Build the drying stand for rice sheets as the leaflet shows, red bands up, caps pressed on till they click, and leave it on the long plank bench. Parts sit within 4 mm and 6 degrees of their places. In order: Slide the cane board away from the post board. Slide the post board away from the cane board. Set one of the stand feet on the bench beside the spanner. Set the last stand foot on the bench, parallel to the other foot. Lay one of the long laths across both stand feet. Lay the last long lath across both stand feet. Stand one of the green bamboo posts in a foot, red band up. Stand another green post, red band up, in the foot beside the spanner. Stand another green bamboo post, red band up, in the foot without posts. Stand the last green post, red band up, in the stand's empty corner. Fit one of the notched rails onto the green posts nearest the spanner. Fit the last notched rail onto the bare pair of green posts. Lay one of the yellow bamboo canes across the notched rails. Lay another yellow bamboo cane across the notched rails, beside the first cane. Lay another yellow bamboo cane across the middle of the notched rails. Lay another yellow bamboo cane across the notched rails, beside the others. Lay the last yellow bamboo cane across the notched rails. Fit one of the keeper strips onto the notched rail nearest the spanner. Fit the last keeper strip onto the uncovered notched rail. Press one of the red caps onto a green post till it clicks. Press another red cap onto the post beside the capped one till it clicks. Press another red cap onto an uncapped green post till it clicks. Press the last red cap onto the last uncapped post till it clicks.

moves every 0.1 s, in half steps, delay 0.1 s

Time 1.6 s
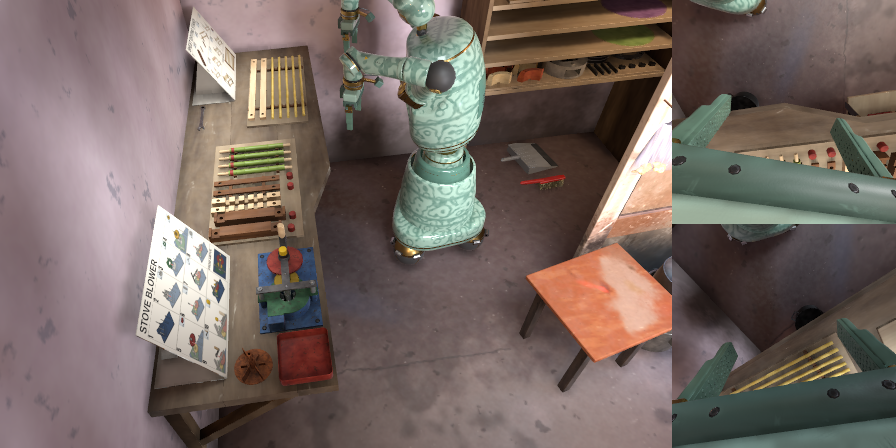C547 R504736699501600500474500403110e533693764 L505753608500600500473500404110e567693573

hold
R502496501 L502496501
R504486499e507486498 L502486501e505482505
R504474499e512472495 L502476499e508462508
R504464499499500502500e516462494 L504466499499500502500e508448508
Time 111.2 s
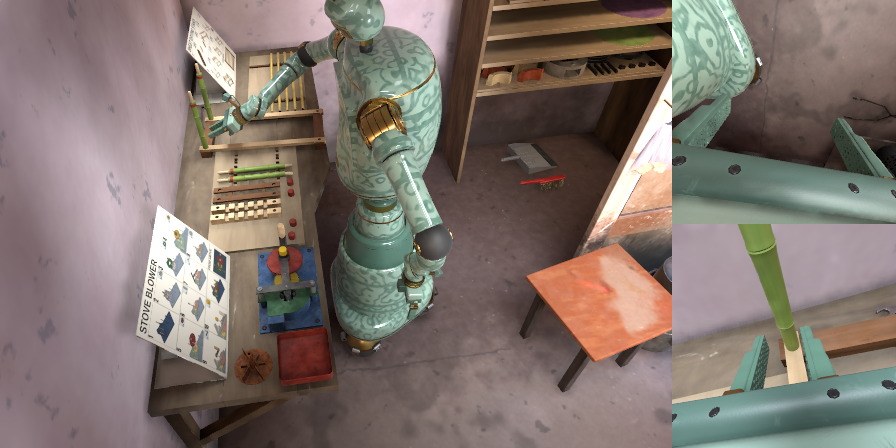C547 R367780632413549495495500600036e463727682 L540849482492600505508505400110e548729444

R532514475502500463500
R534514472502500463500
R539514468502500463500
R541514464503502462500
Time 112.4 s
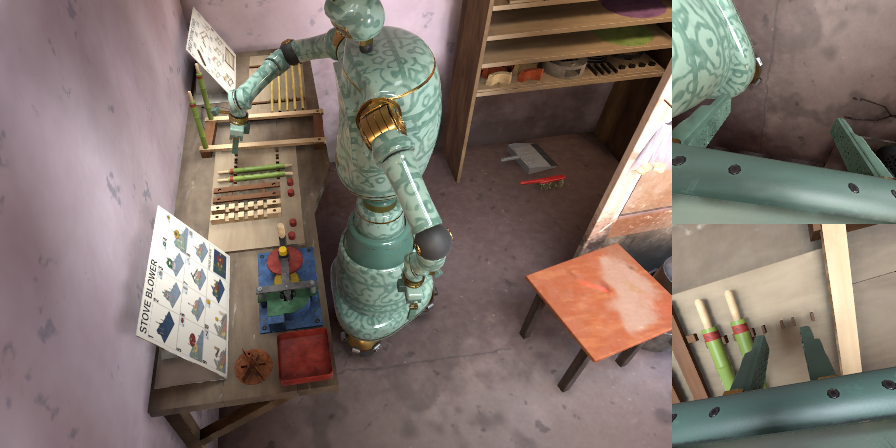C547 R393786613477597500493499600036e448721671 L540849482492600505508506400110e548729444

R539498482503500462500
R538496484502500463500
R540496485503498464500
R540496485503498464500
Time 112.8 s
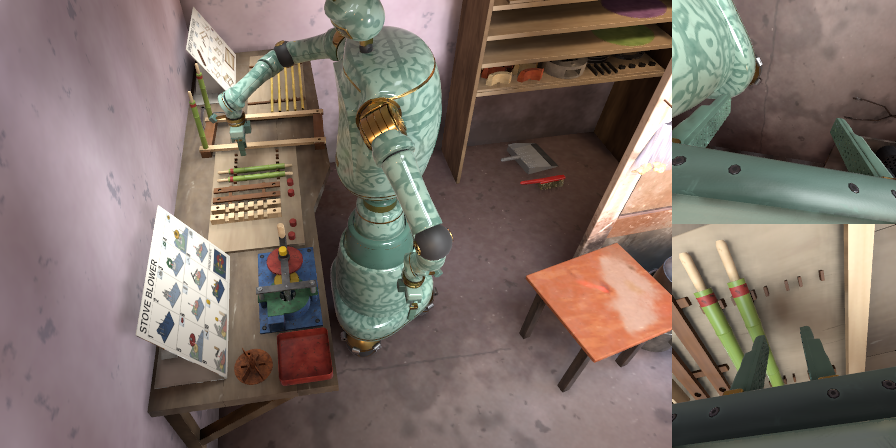C547 R402785610505600502492499600036e443719666 L540849482492600505508506400110e548729444

R540496485503498464500
R541494483503498464500
R544496483502498463500
R545496481502500463500
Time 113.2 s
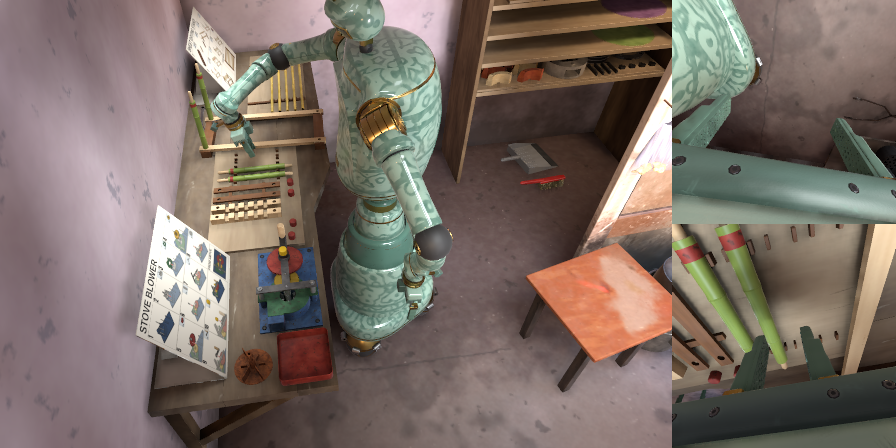C547 R411784606532595504490499599036e438718659 L540849482492600505508506400110e548729444

R542496481504500467500
R536498484503498476500
R526500488502500482500
R515500495499500490500
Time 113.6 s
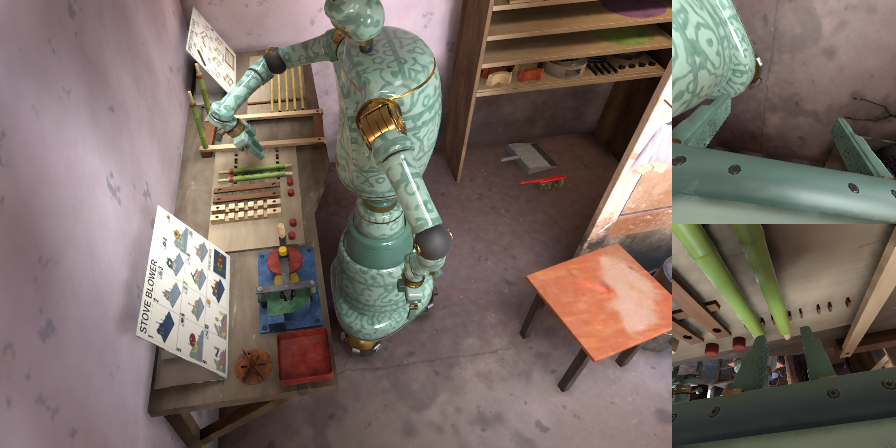C547 R420784602553584506489500599036e436718652 L540849482492600505508506400110e548729444

R503498499499500497500
R500498500
hold
hold
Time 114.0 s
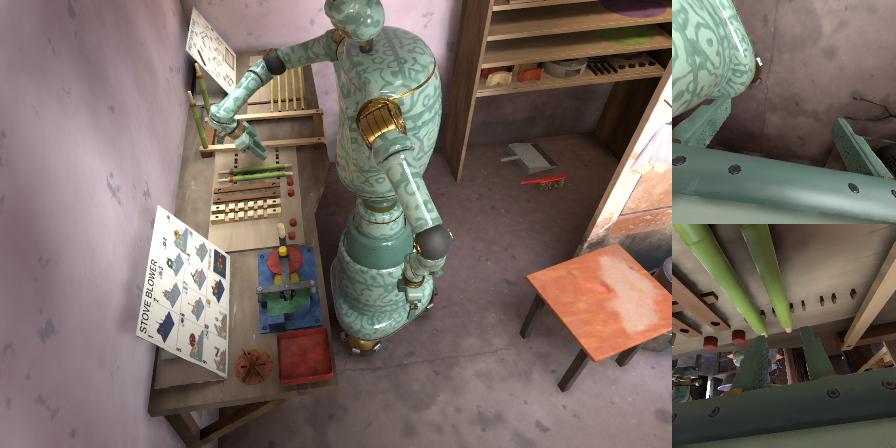C547 R422784601557582506489500599036e435718651 L540849482492600505508506400110e548729444

hold
R500522500500500500503
R499544502
R499550502
R500546500500498500500
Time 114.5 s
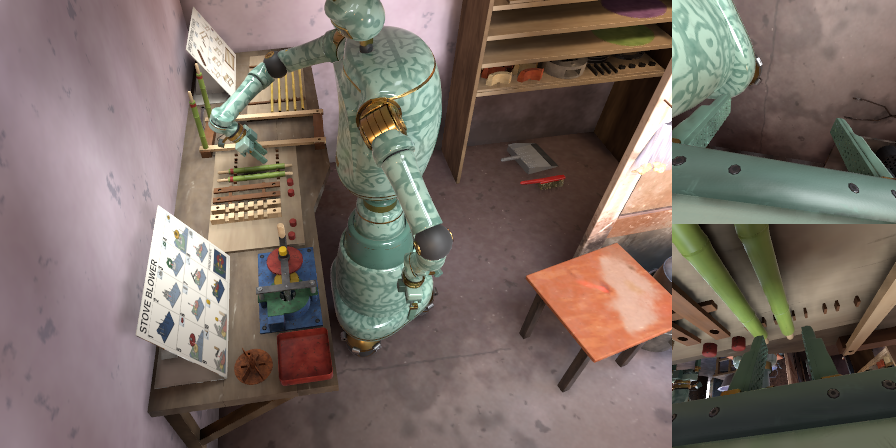C547 R422789601557582506489500599039e436721650 L540849482492600505508506400110e548729444

R500542500
R500536500
R500522500
hold
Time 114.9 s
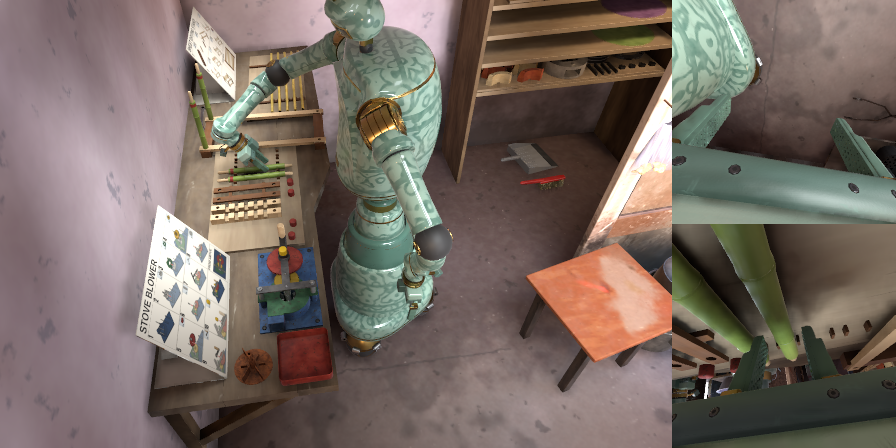C547 R422798601558581507488500599039e437727646 L540849482492600505508506400110e548729444

hold
hold
R500498500500500500461
hold
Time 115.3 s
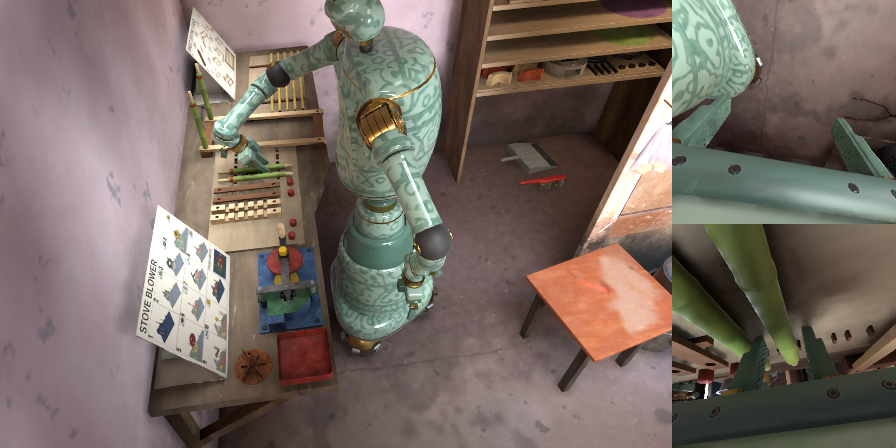C547 R422799601557582507488500599039e438727646 L540849482492600505508506400110e548729444

hold
hold
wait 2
R500474500
R500452504501502503500
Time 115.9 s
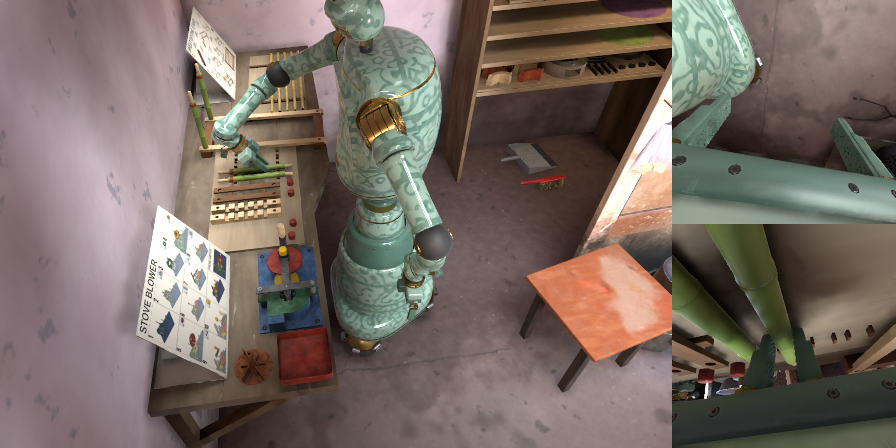C547 R422798601557582507488500599021e438727645 L540849482492600505508506400110e548729444

R491452525500506512500
R480460547500512523500e511464573
R472462567498514529500
R464462584497514531500
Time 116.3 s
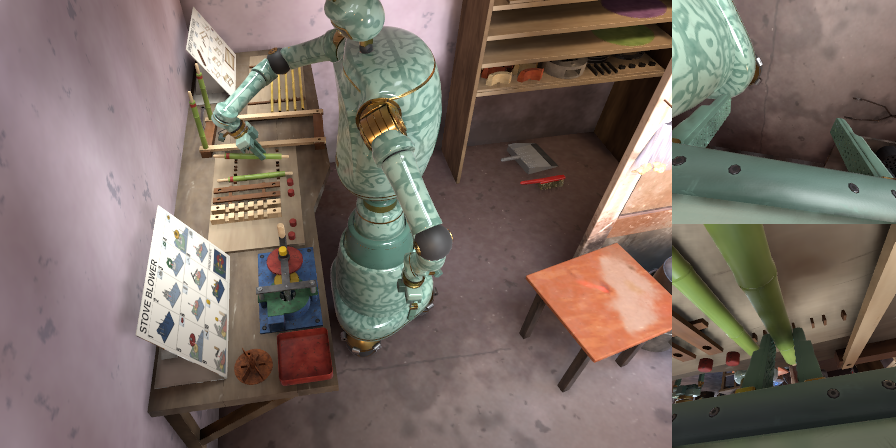C547 R418788609546589504495499600021e438720656 L540849482492600505508506400110e548729444

R461464593497514531500
R460466595499514532500
R458468594502512534500
R456470593504512535500
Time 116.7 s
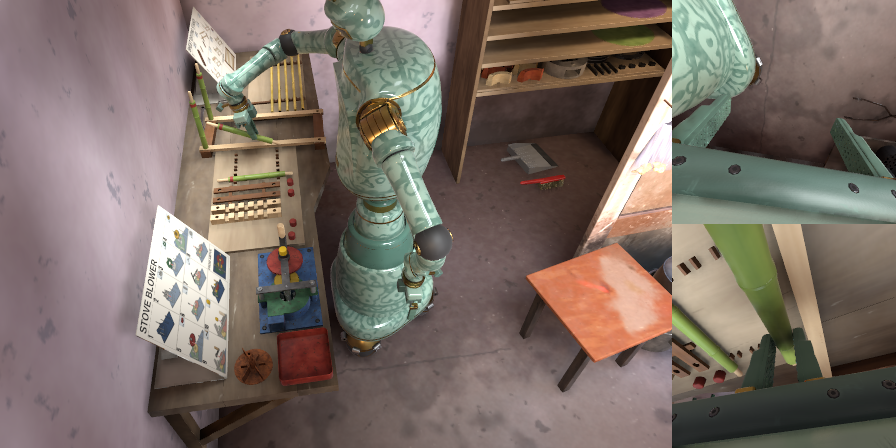C547 R409781629522597498506500600021e448713676 L540849482492600505508505400110e548729444

R454470594505514534500
R454470594505514534500
R455470592508512533500
R457470588509510531500
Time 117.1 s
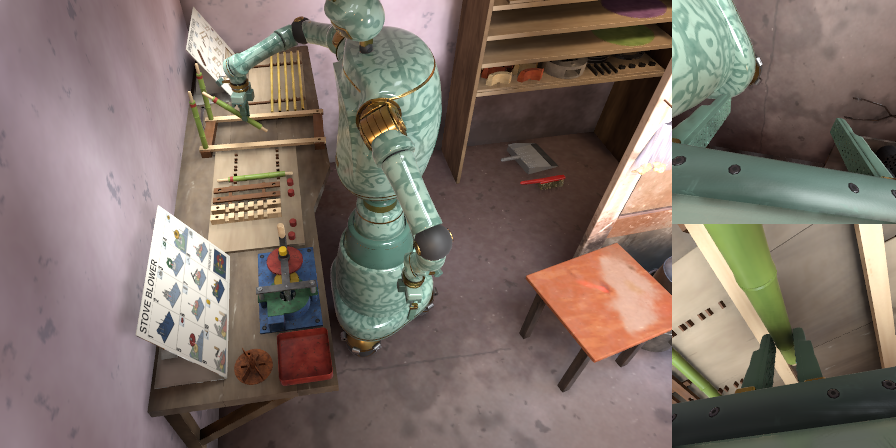C547 R399774650496600501516500599021e459708688 L540849482492600505508506400110e548729444

R464478569507508526500
R475484548506508518500
R487490525
R497498508501500503500
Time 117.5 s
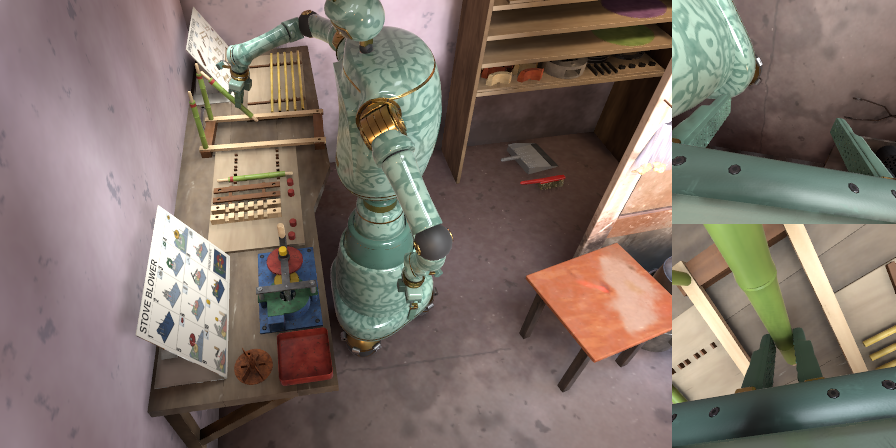C547 R392769664480598507522498597021e466705693 L540849482492600505508505400110e548729444

R500500500
hold
B500501500
B500504498
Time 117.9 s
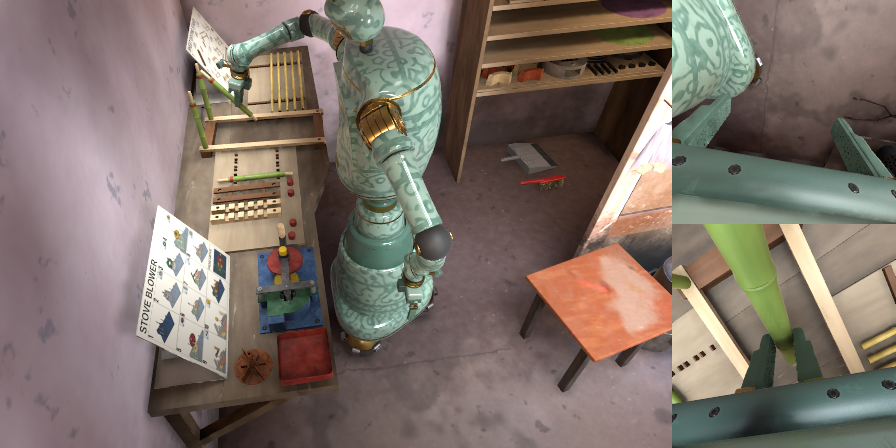C547 R392770664480598507522498598021e467704693 L540849482492600505508505400110e547729444

B499510495
B498517491
B497524488
B496530485
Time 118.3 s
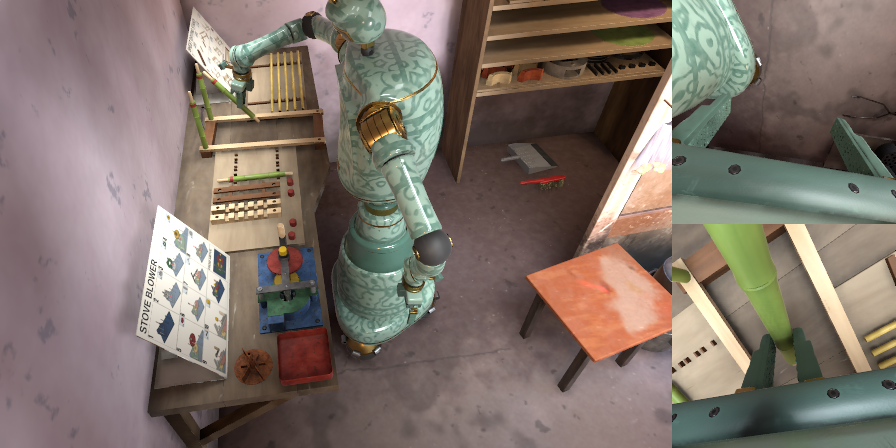C547 R395770661480598507524498597021e470704690 L540848476492600505506505400110e547729439

B495536482
B495541479
B495544477
B495547476
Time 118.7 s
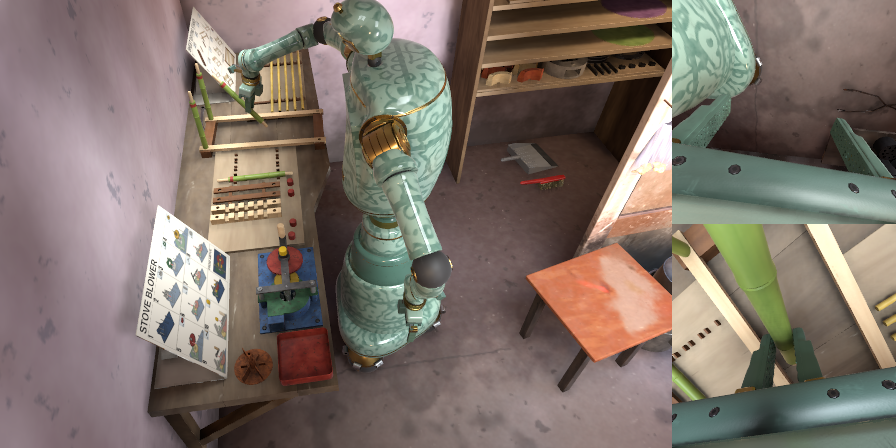C547 R405770652480598508529498596021e480704678 L539849459492600505500505400110e543729423

B495550476
B494550475
B494549475
B494549475
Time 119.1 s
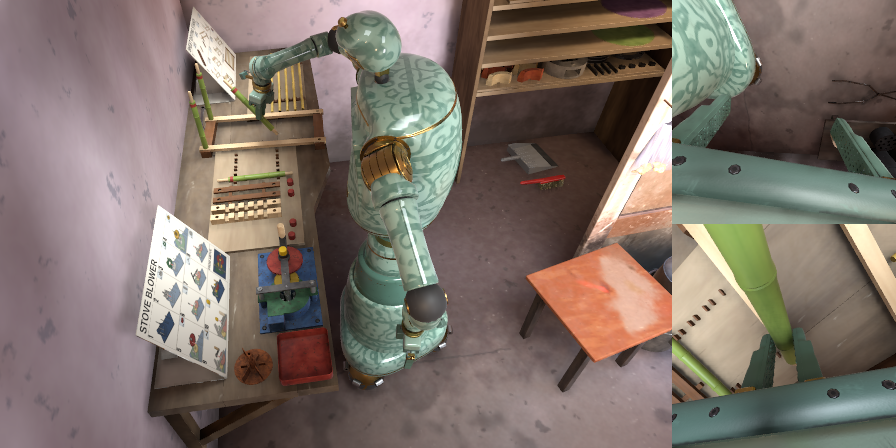C547 R417769640481598510537498593021e494704660 L536849437493600506492506400110e537729401

B495547477
B495543479
B495538481
B496533483
